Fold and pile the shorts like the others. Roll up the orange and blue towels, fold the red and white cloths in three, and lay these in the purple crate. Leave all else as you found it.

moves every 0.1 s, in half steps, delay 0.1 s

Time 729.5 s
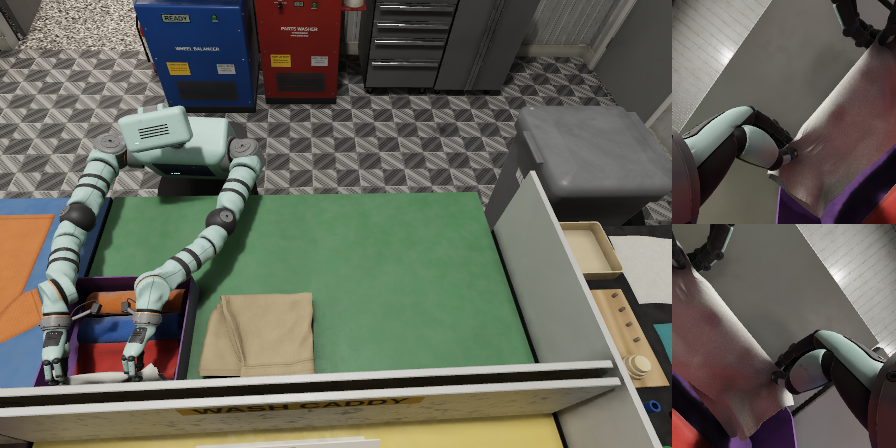C555 R348755313504581441518442421000t513535603i518547604m504547604e319749426 L392755316504581442507558581001t514466603i518453604m504451605e423749426

R500502509 L503502508
R500508509502500501500 L503508508
R500512509503500499500 L502512510502500501500
R499512511503500499500 L500512509
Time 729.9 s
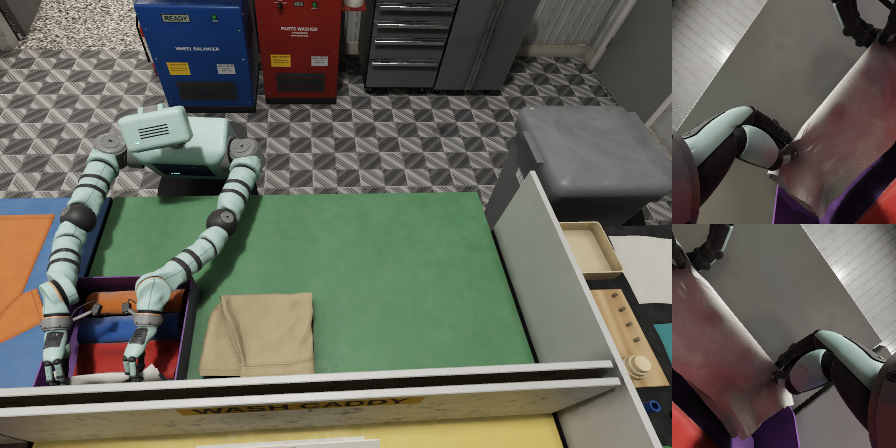C555 R348757313504581442518442420000t513535603i518547604m504547604e319749426 L392757316504581442507558581001t514466603i518453604m504451605e424750426

R499514513 L501514512504500502500
R499514515504500500500 L500514513504500500500
R500514518506500501500 L501514516504500500500
R499514522506500501500 L501512521506500501500
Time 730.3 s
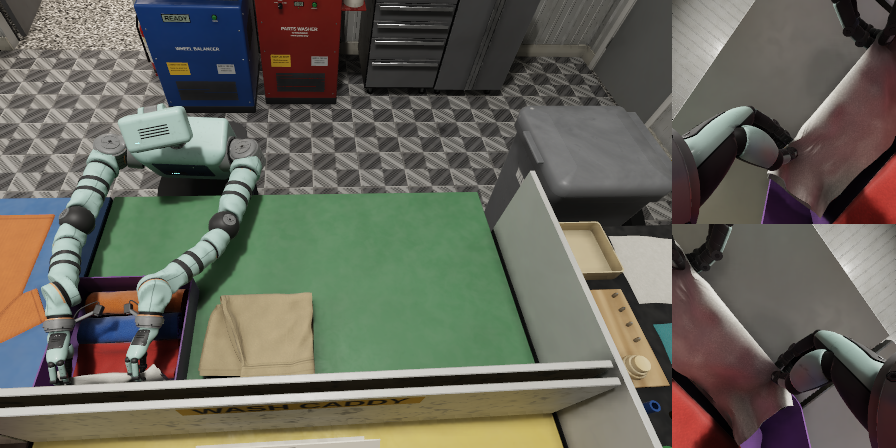C555 R348760314504583444517445419000t513535603i518547604m504547604e317752426 L391760317504583444507556583001t514466603i518453604m504451605e425752426

R498510523506500501500 L500510524508500502500
R499506526509500500500 L500506524509500500500
R501504527511500501500 L500504524509500500500
R499502526511500501500 L501504527511500501500
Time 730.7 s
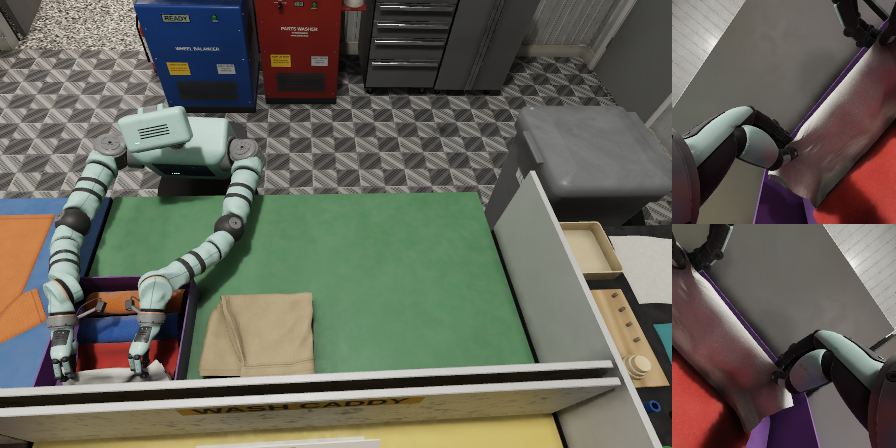C555 R348763318503586449518450415000t513535603i518547604m504547604e312755426 L391763321504586449507551586001t514466603i518453604m504451605e428756426

R497504525509500500500 L501504525511500501500
R498504523509500500500 L501504522509500500500
R499502522508498502500 L500504520508500502500e505500498
R500502520506498501500e494500499 L500504520508500502500
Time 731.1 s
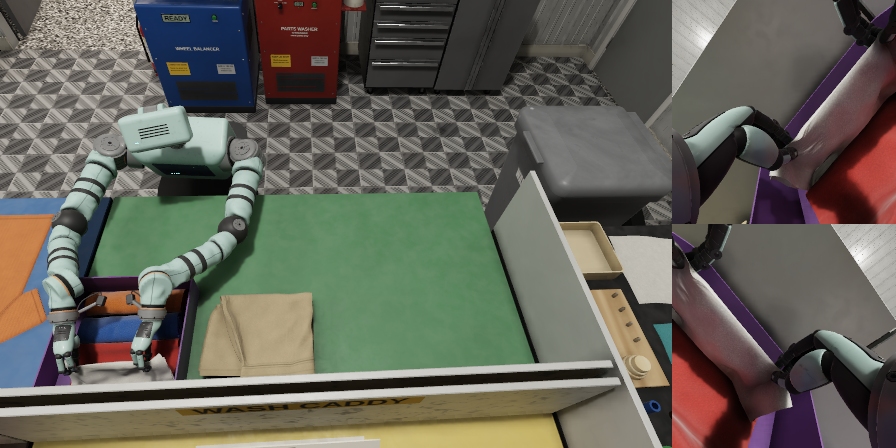C555 R348765322503589455518456412000t513535603i518547604m504547604e309757426 L391765325503589455506544589001t514466603i518453604m504451605e431758426

R501504516506500501500 L500502518506500501500
R499500515506500501500 L499500515504500500500
hold
hold
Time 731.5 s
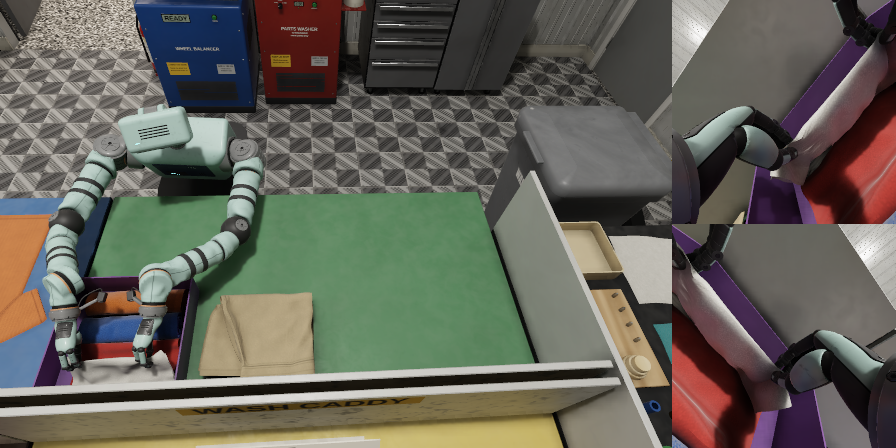C555 R347766325503591459519460410000t513535603i518547604m504547604e307757426 L391766328503591459506541591001t514466603i518453604m504451605e433758425

hold
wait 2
R502496505 L501496507
hold
L500496504
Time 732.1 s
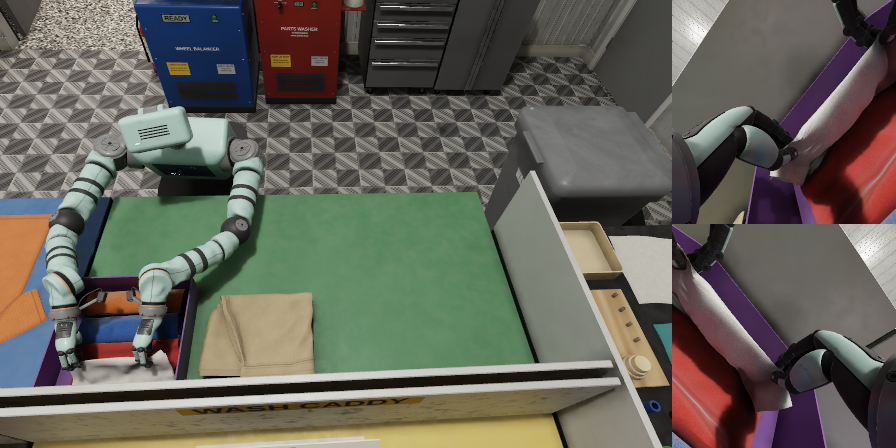C555 R348766325503591460519460410000t513535603i518547604m504547604e307757426 L391766328503591459506541591001t514466603i518453604m504451605e433758426

hold
hold
R499500511503500499500 L500500509504500502500
R499502515506500501500 L502502514506500501500
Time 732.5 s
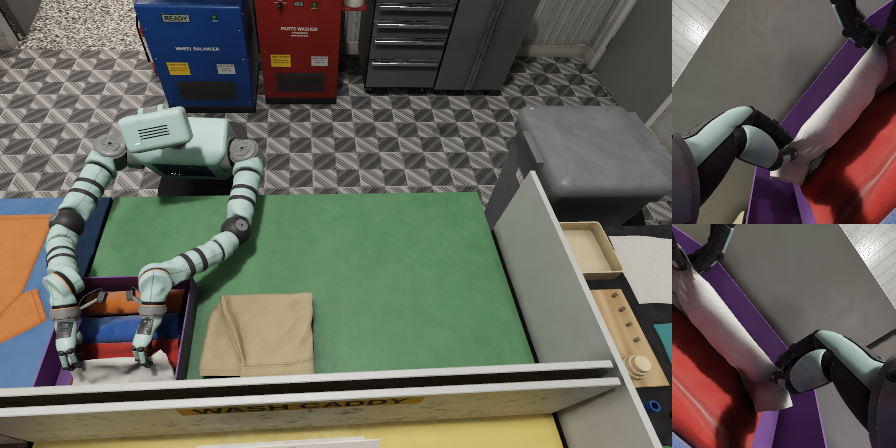C555 R348766325503591460519460410000t513535603i518547604m504547604e307757426 L391766328503591459506541591001t514466603i518453604m504451605e433758425

R499506517508500502500 L500504518507500499500
R500506520509500500500 L500508518509500500500
R500508520511500501500 L500510520511500501500
R500510520511500501500 L500510520511500501500
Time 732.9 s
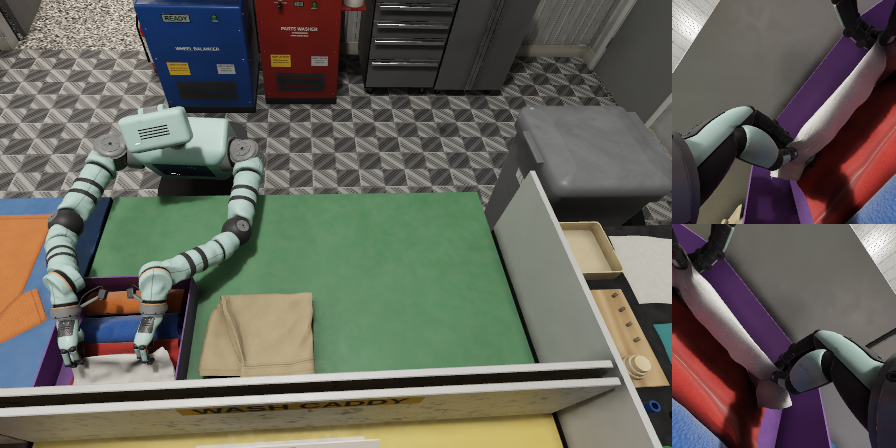C555 R347768328503594465519465408000t513535603i518547604m504547604e305758426 L391768331503593464506535593001t514466603i518453604m504451605e433759426

R500512520511500501500 L500512520511500501500
R500512520511500501500 L500514520511500501500
R498514519509500500500 L500514520511500501500
R499514517509500500500 L500514518510500502500
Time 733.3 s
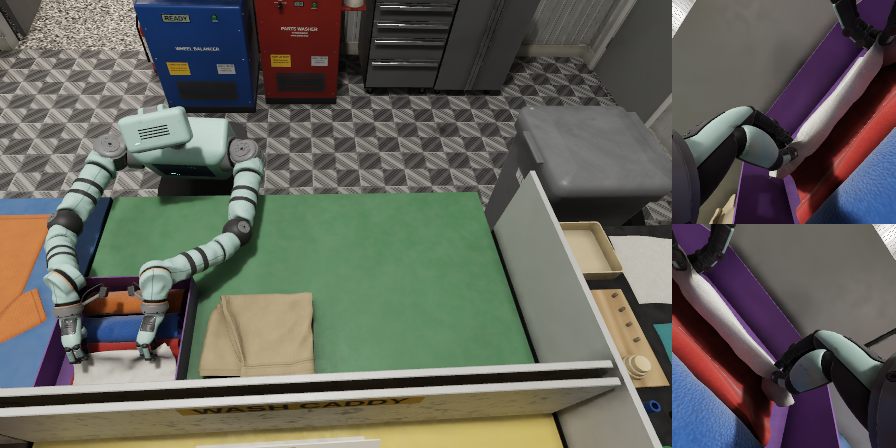C555 R347771332502596472519473406000t513535603i518547604m504547604e305759426 L390771335502596472506528596001t514466603i518453604m504451605e434761426

R499514515508500502500 L501514516508500502500
R499512515506500501500 L502514514506500501500
R500510513504500500500 L500512513504500500500
R500508509 L499508511
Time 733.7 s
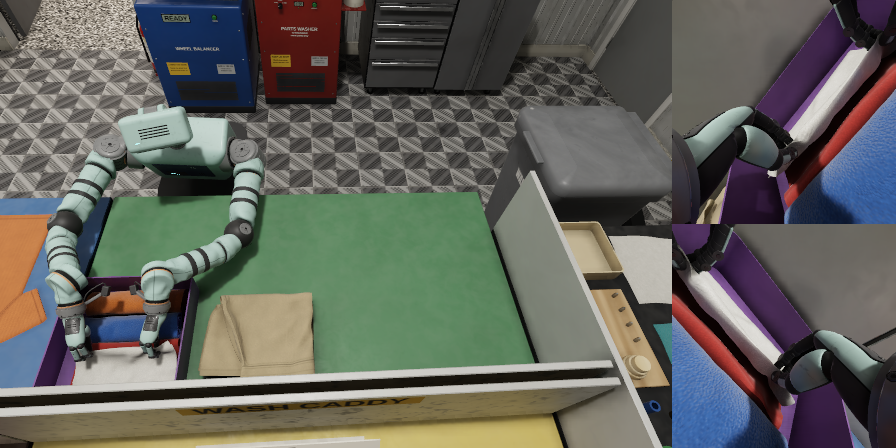C555 R347775335502598478519478404000t513535603i518547604m504547604e303761427 L390775338501598478506522597001t514466603i518453604m504451605e435763426

R499504506502500501500
hold
hold
R501496507 L501496507
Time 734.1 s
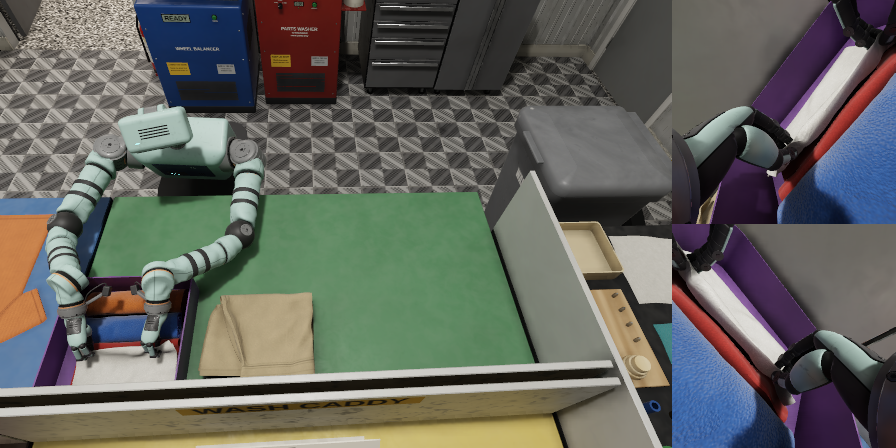C555 R347777336501598480519480404000t513535603i518547604m504547604e303761427 L390777339502598479506521598001t514466603i518453604m504451605e435764426

R500496509 L500496509
R499494511498500499500t500503499i499498499 L501494512t500496499i500502500
R499492511t500497501i500502500m500503501 L501494512t499502500i500498500m500499500
R500490509502500501500t499493502i500505501m500504501 L500490509503500499500t499506501i500496501m500497501
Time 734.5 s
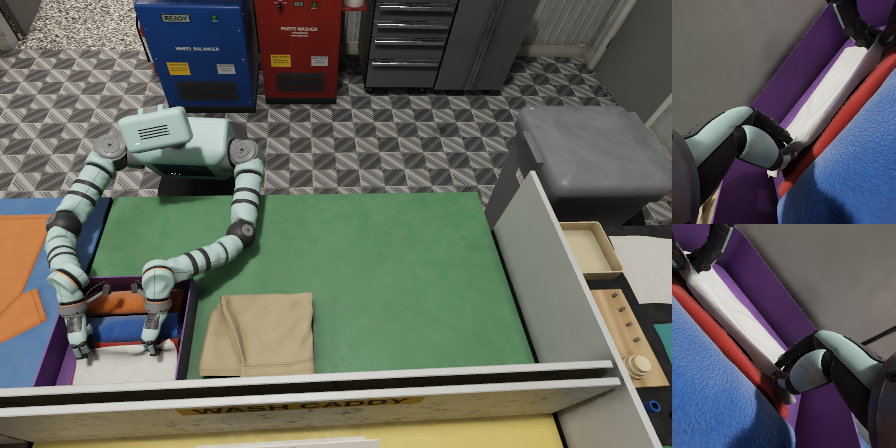C555 R347777337502598479519479404000t513535603i518547604m504547604e302762427 L390777340502598479506521598002t514466603i518453605m504451604e436764426

R501486507506500501500t500491502i500505501m500505501 L499486506506500501500t499507502i500495501m500497501
R501484507509500500500t500493501i500504501 L501484507508500502500t499507501i500495500m500497500
R500486509506500501500m500502500 L501484507506500501500i500497500
R500486509506500501500t500497500i500502500m500502500 L501484507504500500500i500498500m500498500
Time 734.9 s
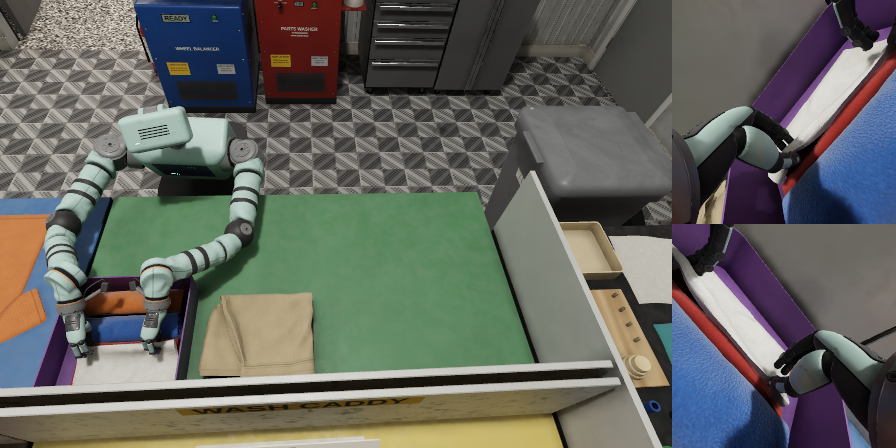C555 R347775338501599483519483403013t513526605i518552605m504552605e303760427 L390774341501599483506516598014t512474605i518447605m504448605e435763426

R499482506i500502500m500502500 L500484509504500500500t500502500i500498500m500497500
R501478507t500497500i500504500m500503500 L500480509t500503500i500497500m500497500
R500476509498500499500i500503500 L501476507498500499500
R500472509t500496500i500504500m500504500 L501472507496500500500t500504500i500496500m500497500
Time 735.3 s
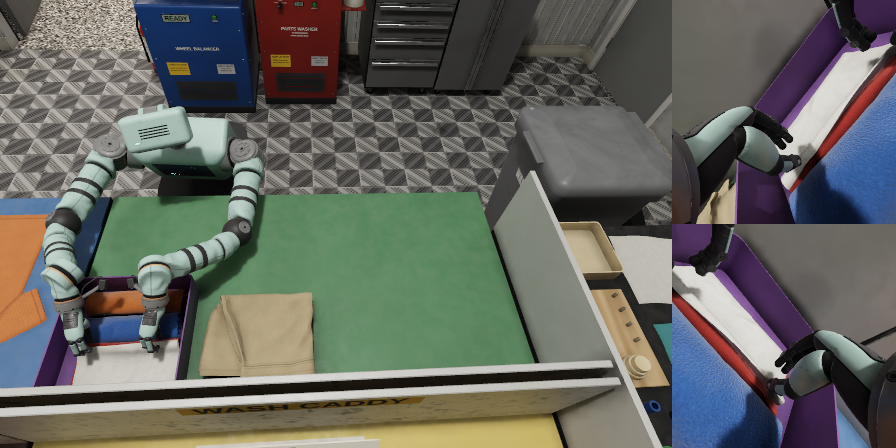C555 R347771339501599486519486403019t513524604i518555605m504555605e304758426 L390771342501599486506514599019t512477605i518445605m504445605e434760426

R500472509497500501500t500498500i500502500m500502500 L500472509t500502500i500498500
R501472507496500500500t500496500i500504500m500504500 L500474509497500501500t500504500i500496500m500496500
R499472506t500498500i500502500m500502500 L500472509t500502500i500498500
R499468511t500496500i500503500m500503500 L499466511498500499500t501503500i500497500m500497500
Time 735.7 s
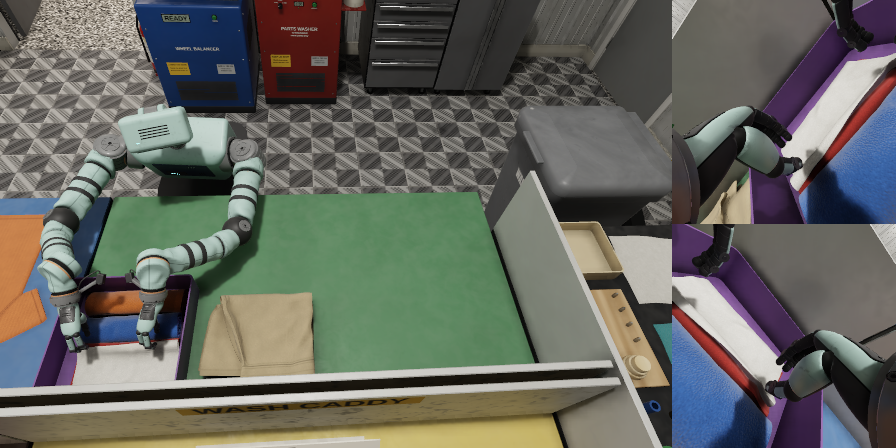C555 R347767340501599483519483403025t513521604i518558605m503558605e303756427 L390767343501599484506516598025t512480604i518442605m503442605e434758426

R499462517497500501500t500498500 L499462515m500498500
R500458520t500497500i500502500m500503500 L500460518498500499500t500503500i500498500m500498500
R499458517i500502500 L500458518t500503500i500498500m500498500
R500460518498500499500t500498500i500502500m500502500 L500458518497500501500m500498500
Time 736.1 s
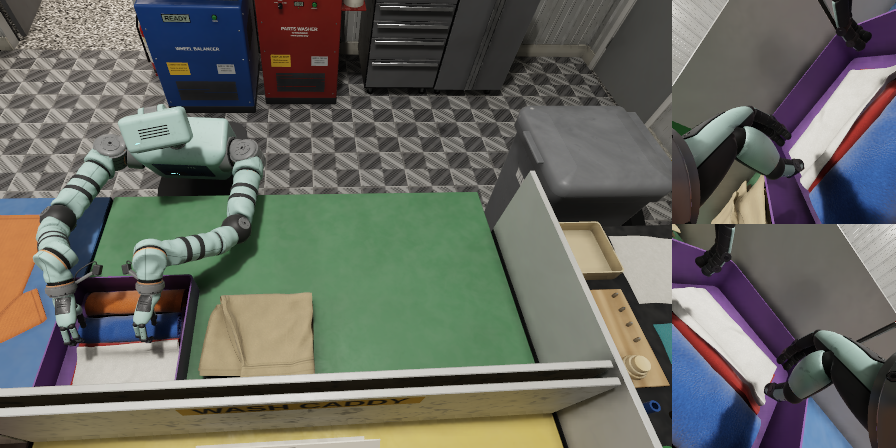C555 R346758342501598482519482403032t512517604i518562605m503562605e302753427 L390758345502598482506518598032t513483604i518438605m503438605e434755425

R500458518t500498500i500502500m500502500 L500460518t500502500i500498500m500498500
R499458517t500498500 L499460517498500499500
R499460517t500497500i500502500m500502500e501476503 L499458517t500502500i500498500m500498500
R500460518498500499500 L500460520e497476501
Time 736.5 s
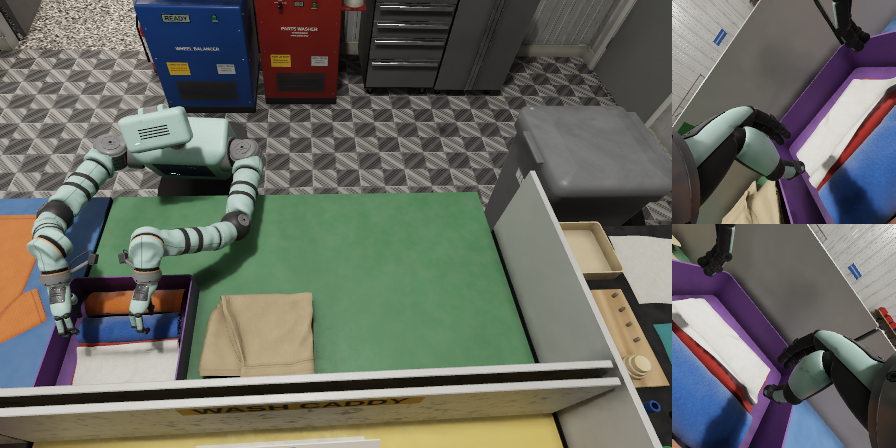C555 R346750345502598481519481404036t512515604i518564605m503564605e302749427 L389750348501598481506519598036t513485604i518436605m503436605e433751426

R499462515 L500462518
R501474512 L501476512
hold
L501496503
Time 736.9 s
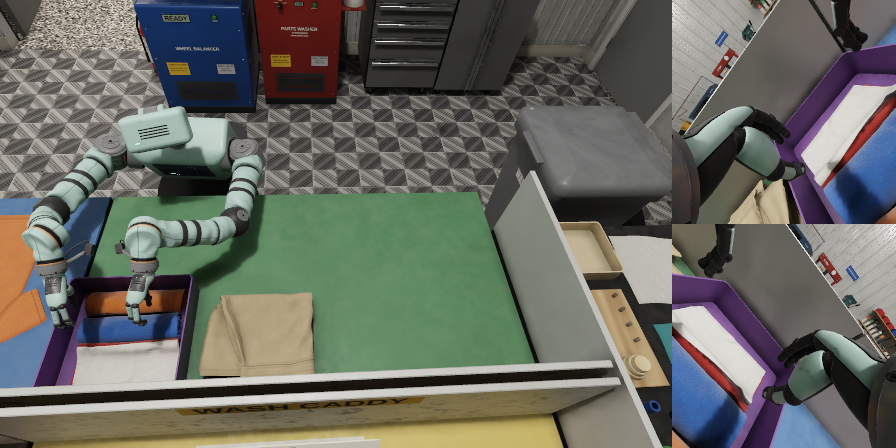C555 R346744348502598480519480404039t512513604i518565605m503565605e301745428 L389744351502598481506519598039t512486604i518435605m503435605e433747426

hold
R500494504 L500494504497500501500
R499482506497500501500e510492502 L501482507e494494504
R500464509e516476508 L502464510e485474513
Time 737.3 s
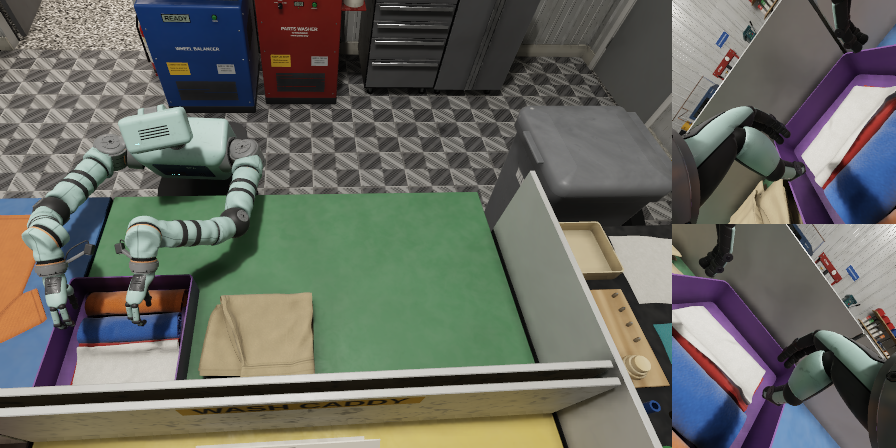C555 R346744348502598480519480404039t512513604i518565605m503565605e301745428 L389743351501598480506520598039t512486604i518435605m503435605e433747426

R501448512e524456516 L499448511498500499500e482454520
R502442510e527448517 L499442511e478446523
R502446505e527450517 L501448507e478448523
R499458502e525456516 L502460501e481452522
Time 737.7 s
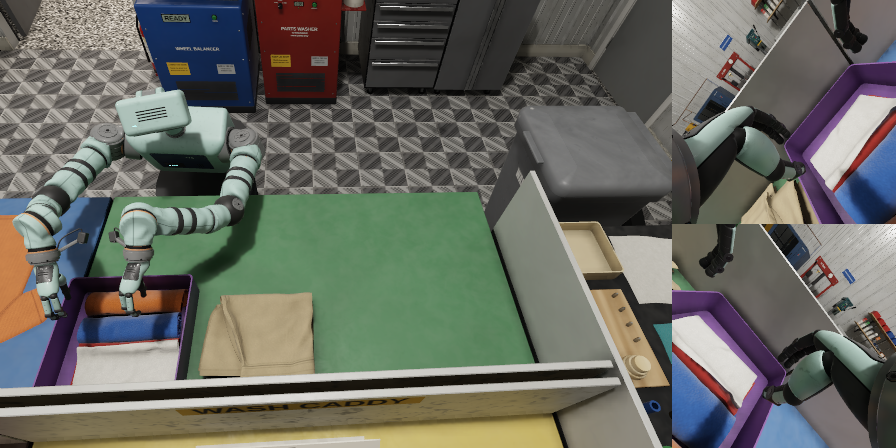C555 R346732349502598479519479404039t512513604i518565605m503565605e304736431 L389731352502598479506521598039t512486604i518435605m503435605e430738430

R500466500e521458517 L500466500e485454522
R501468503497500501500e519460516 L501468503e488456521
R500464504e521456517 L502464505e485454522
R500462504e526450519 L500460504e483448523
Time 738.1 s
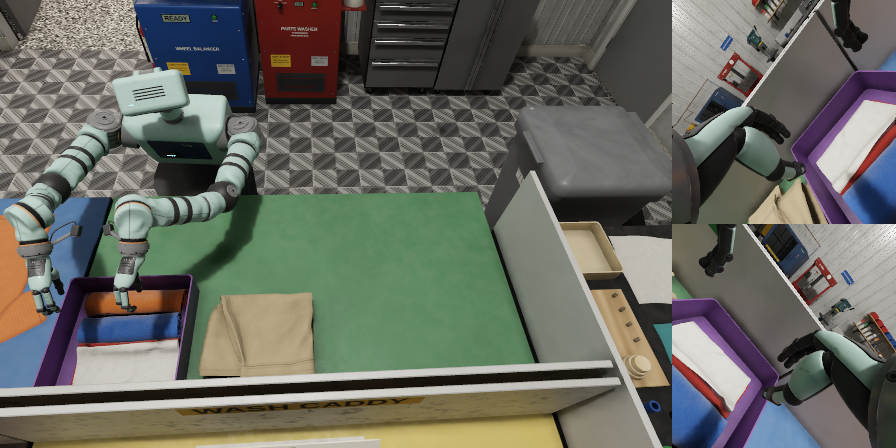C555 R346724349501598479519479404039t512513604i518565605m503565605e308726434 L389724352502598479506521598039t512486604i518435605m503435605e427727434

R501462503e529448518 L501464503e480446524
R501468503e529450518 L501468503e481448522
R499468502501502498500e533446520 L502468501e479442526
R500472500503502499500e536442522 L502470501e476438527
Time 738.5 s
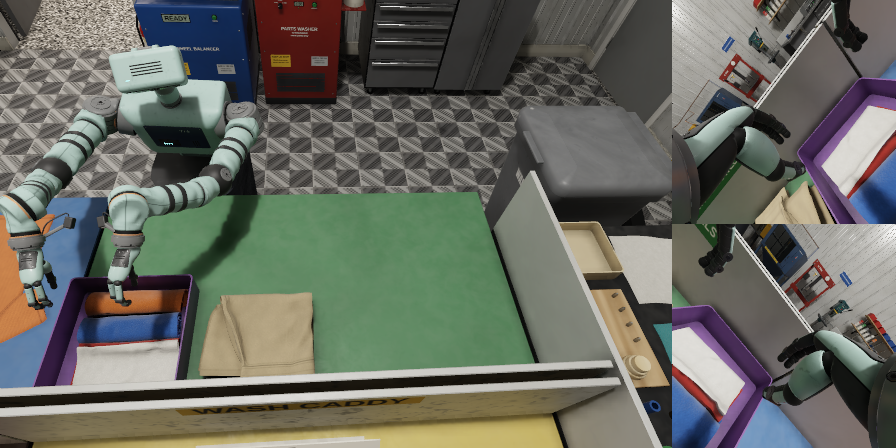C555 R346716348501598479519479404039t512513604i518565605m503565605e313715438 L389716351502598479506521598039t512486604i518435605m503435605e423716439

R502482501502500501500e534448521 L501480503500500500500e476444524
R501496503e525472512 L502496501502500501500e480468515
R501502503e514494502
L500504500
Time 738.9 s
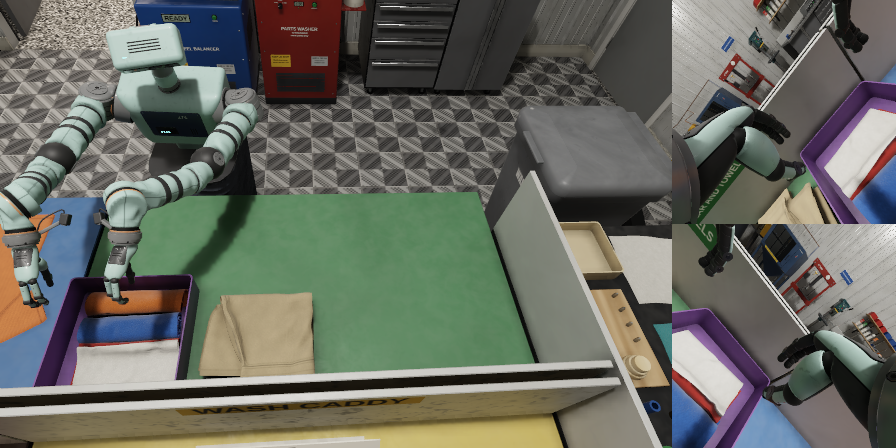C555 R346714348501598480519480404039t512513604i518565605m503565605e318705442 L389714351501598480506519598039t512486604i518435605m503435605e419705444

L501496503
R499492506
Ri500501500m500501500 Lt500501500i500499500m500499500
R498494519t501499500 L507494519t500502500i500498500
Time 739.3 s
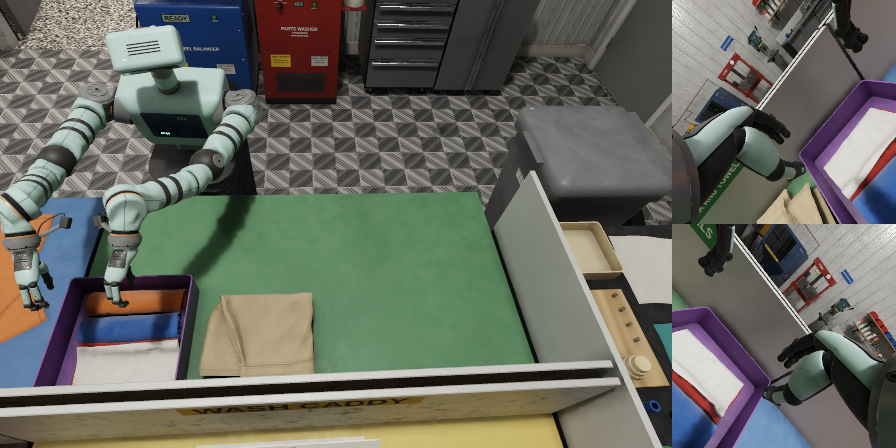C555 R346714347501598480519480404039t512513604i518565605m503565605e319706442 L389714350501598481506519598039t512486604i518435605m503435605e419705444

R497500530 L514500531t500501500i500499500
R496504536t500497500i500503500m500503500 L520504538t500503500i500497500m500497500
R496504542503502499500t500499500i500501500m500501500 L523504544t500501500i500499500m500499500
R492502549t500496500i500504500m500504500 L527504550t500504500i500496500m500496500
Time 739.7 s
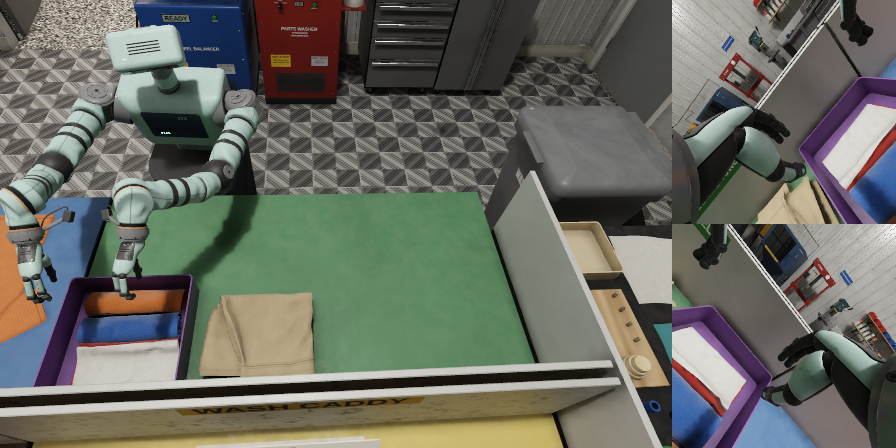C555 R345715353501598480518480404043t513512604i518567605m503567605e313713442 L392715356501598480506520598043t512488604i518433605m503433605e424714442

R492502554t500499500i500501500m500501500 L531504557t500501500i500499500m500499500
R493504557t500494500i500506500m500505500 L534504560t500506500i500495500m500495500
R492506558502502501500t500499500i500501500m500501500 L534506560503500499500t500501500i500499500m500499500
R492506560t500494500i500505500m500505500 L535508563t501506500i500494500m500494500
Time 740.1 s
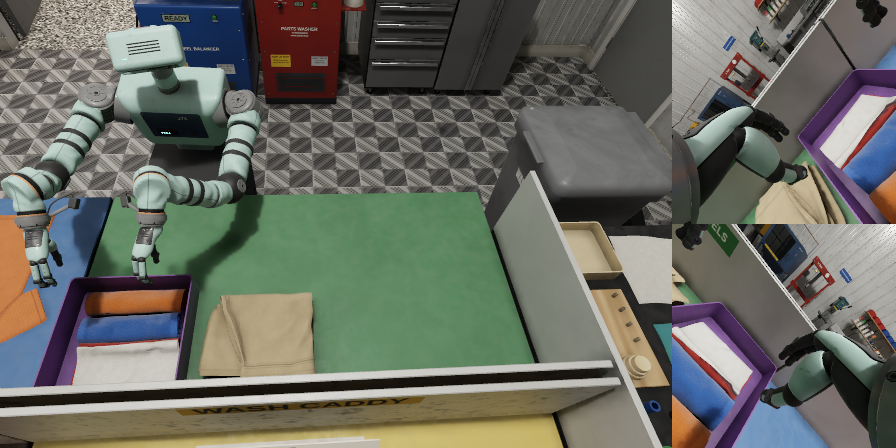C555 R344717364501598480517480403050t513508605i518571606m503571605e306723442 L399717368501598480506520598050t512492605i518429605m503429605e430728442

R491506562503502499500t500499500i500501500m500501500 L536508565t501501500i500499500m500499500
R493508563t500494500i500506500m500506500 L536508565t500506500i500494500m500494500
R493508563503502499500t500499500i500501500m500501500 L536506565503500499500t500501500i499499500m500499500
R492506565t500494500i500506500m500506500 L535506567t500506500i499494500m500494500e496540514
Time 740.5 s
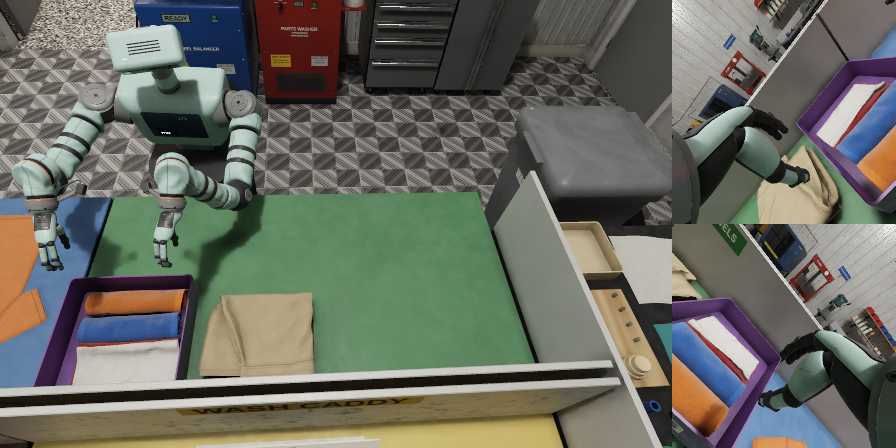C555 R341719377501598481516481403058t512504605i518575606m503575605e300731444 L406719381501598480506520598058t513496605i518425605m503425605e433740445

R492506565503502499500t500498500i500501500m500502500 L535508567t500502500i500499500m500499500e506536511
R492506560t500493500i500506500m500507500 L536506564t500507500i500494500m500494500e573512505
R492506558503502499500t500496500i500503500m500502500 L535504561t500504500i500497500m500498500e630486506
R493506557t500493500i500507500m500506500 L536508559504500500500t500506500i500494500m500493500e639470515
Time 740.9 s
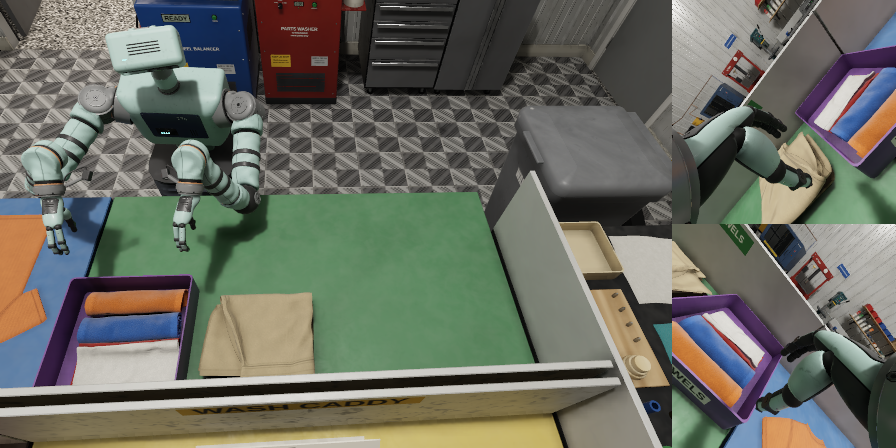C555 R339722390502598481514481403069t512499605i518580606m503580606e293736447 L414721394501598480506520598069t513501605i518420606m503421605e438748448

R494506555504502502500t500497500i500504500m500502500 L534508558m500498500e621466524
R494504550t500494499i500506499m500507500 L529506556t500506499i500494499m500493500e597468528
R494502546503502499500t500498500i499501500m500503500 L524504551t500501500i500499500m500497500e578472528
R494504541t500496499i499503499m500506500 L522504543t500504499i500497499m500494500e562474527
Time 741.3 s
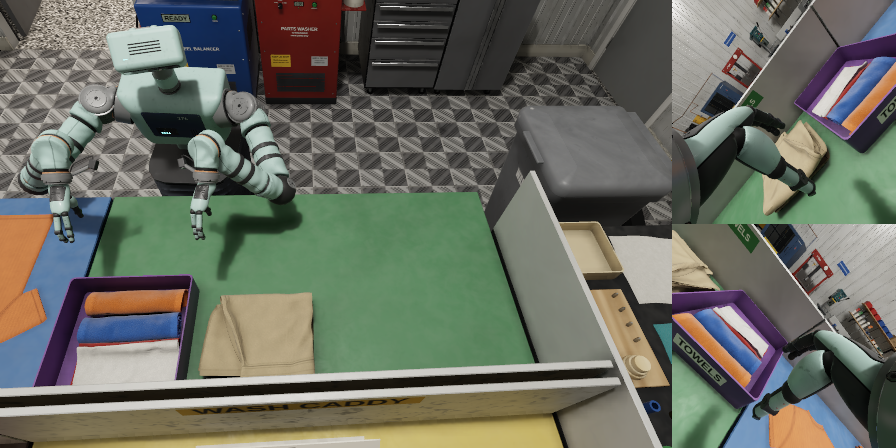C555 R338723401501598482513482403081t512492604i518586605m503585606e286736450 L421724406502598480506519598081t512507604i518413605m503415605e466741453

R495504535 L521502536e552476527
R495500524 L513500524e531484519
L506498511e510496507
Le498500499
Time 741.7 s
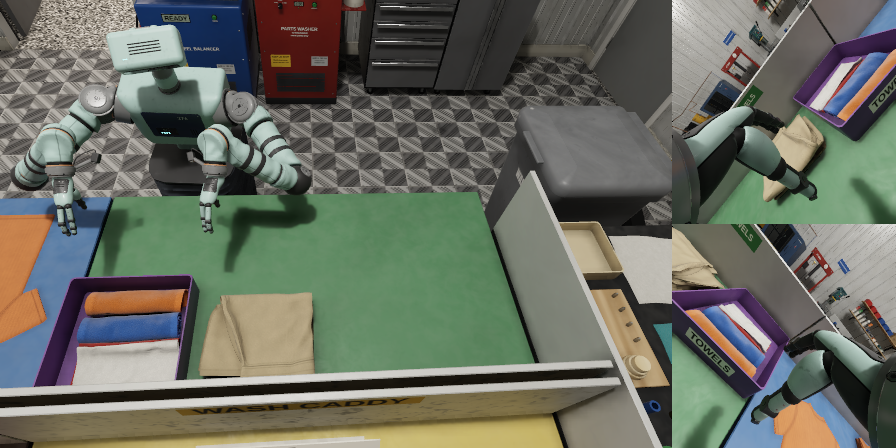C555 R337725407501598482512482402081t512490603i517589604m503590606e280735452 L424725413501598481506519598081t512510603i518411604m503410605e478736458

L499498502502500501500
hold
hold
hold
hold
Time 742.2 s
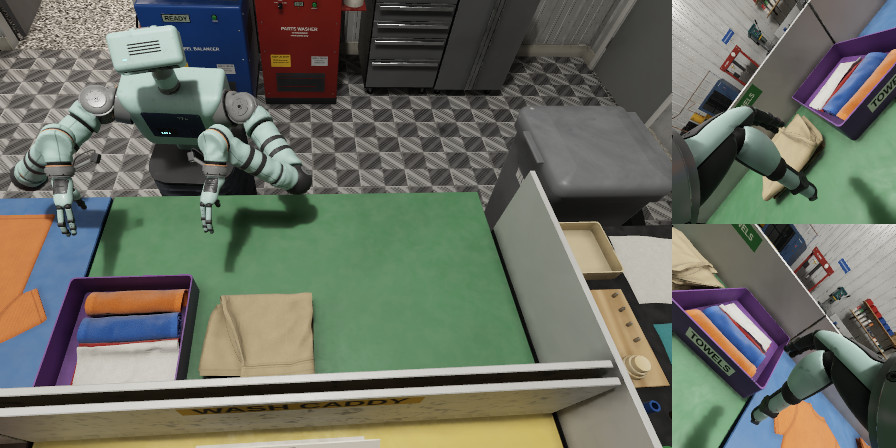C555 R337725407501598483512483402081t512490603i517589604m503590606e280735452 L424725413501598482506518598081t512511603i518411604m503410605e478735459

L499496502
hold
hold
hold
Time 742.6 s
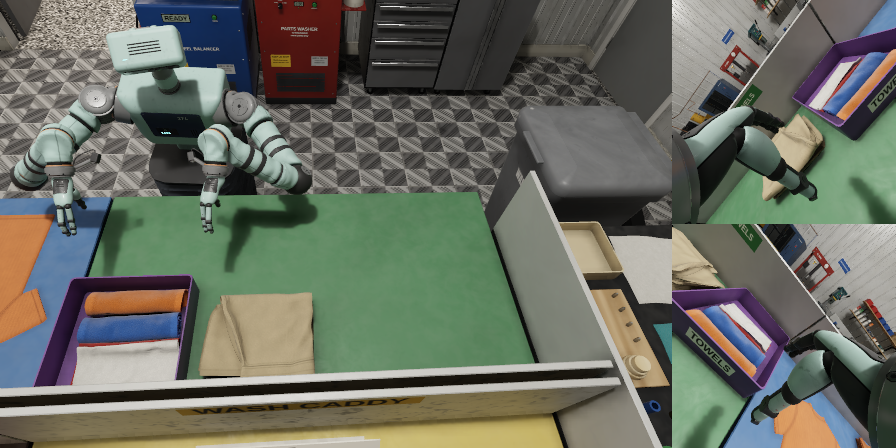C555 R337725407501598483512483402081t512490603i517589604m503590606e280735452 L424725413501598482506518598081t512511603i518411604m503410605e478735459

hold
hold
hold
hold
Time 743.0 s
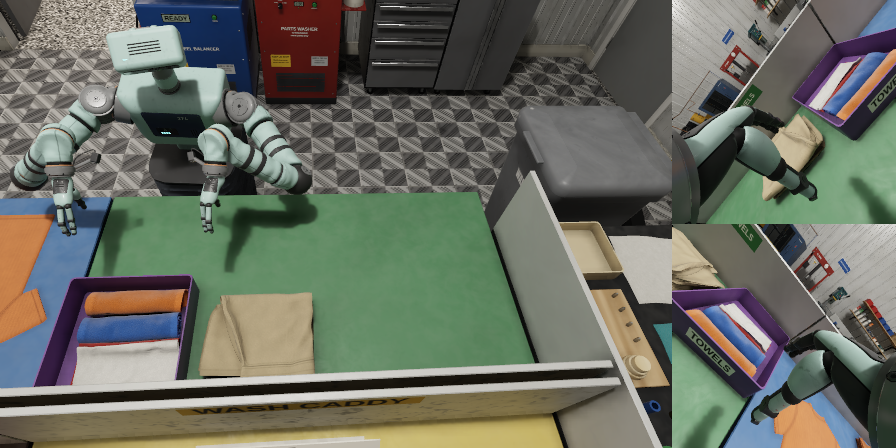C555 R337725407501598483512483402081t512490603i517589604m503590606e280735452 L424725413501598482506518598081t512511603i518411604m503410605e478735459

hold
hold
hold
hold
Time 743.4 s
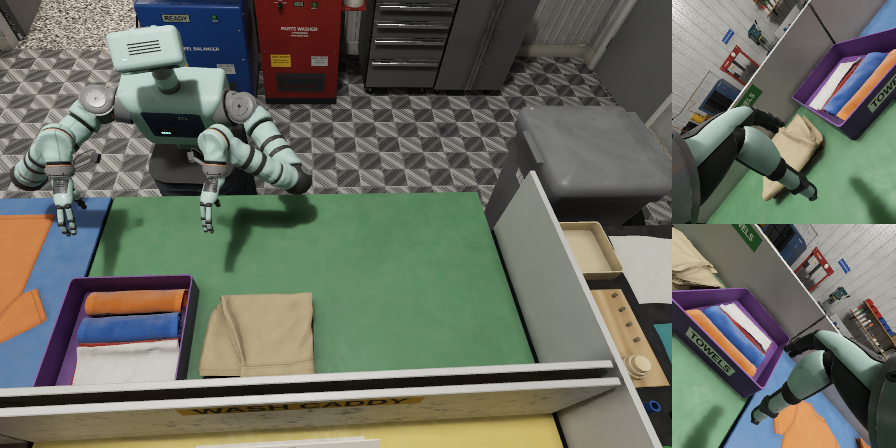C555 R337725407501598483512483402081t512490603i517589604m503590606e280735452 L424725413501598482506518598081t512511603i518411604m503410605e478735459

done
